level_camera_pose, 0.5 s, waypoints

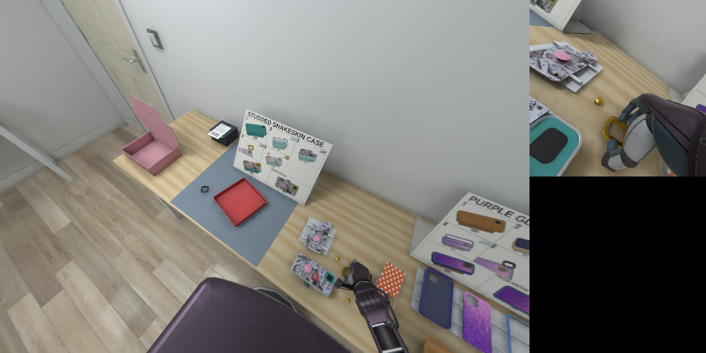R 305 769 126, -11 99 8, 57 -1 82, 21, tips 14 16 91, 14 61 92, 6 38 53, -9 36 47, -18 35 43. Base. Camera 771, 0 80 60, 100 0 0
R576692281489599508557499582021t500500500i500500500m500500500r500500500l500500500 B500500500

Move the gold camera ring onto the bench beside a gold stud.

R576689281489599508557499582029t499494500i499506500
